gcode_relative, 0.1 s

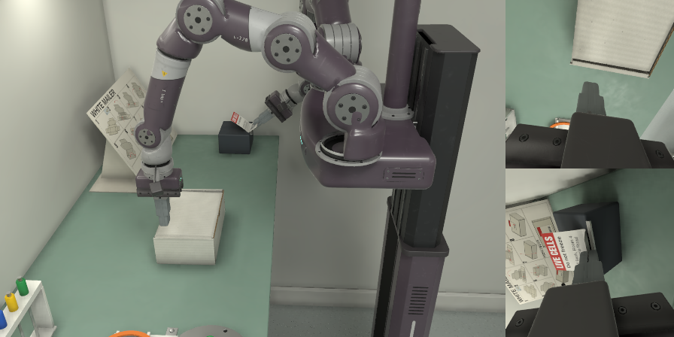R 292 -526 947, 77 -3 -63, -63 2 -77, 0. L 464 144 996, 0 1 -100, -100 -2 0, 0. Base. Camera 178 1079 1650, 7 -87 -48, -100 -7 -2

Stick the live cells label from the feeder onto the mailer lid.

T1 G91 G1 X1.7 Y0.4 Z6.0 A0.0 B0.0 C0.0 S0.0
T2 G91 G1 X-0.1 Y-0.5 Z0.1 A0.0 B0.0 C0.0 S0.1
